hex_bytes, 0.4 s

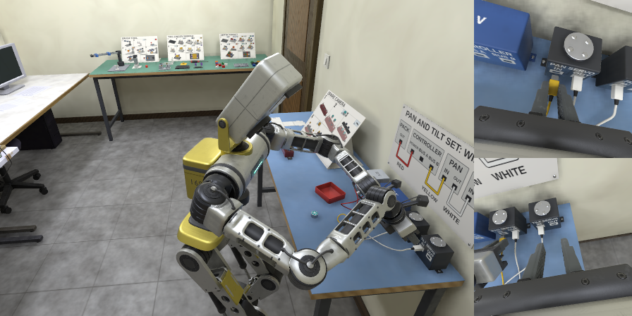R 514 681 669, 64 76 8, 13 0 -99, 28. L 554 773 835, 60 80 5, 9 0 -100, 16. Base. Camera 1627, -1 51 86, 100 2 0

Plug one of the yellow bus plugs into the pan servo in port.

800800800800800800BF188B8018658097E0804FFF800800800
